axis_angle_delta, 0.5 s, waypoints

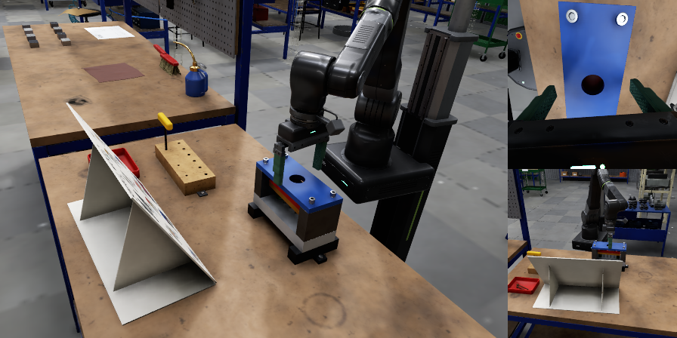R 474 267 167, 0 0 -100, 96 28 0, 110. Base. Camera 881 934 624, -35 -78 -51, -93 37 6

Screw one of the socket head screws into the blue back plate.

position: -2.1 4.3 1.7; rotation: 0.00 0.00 1.00 62.0; gripper: 4.4
base: 0.0 0.0 0.0
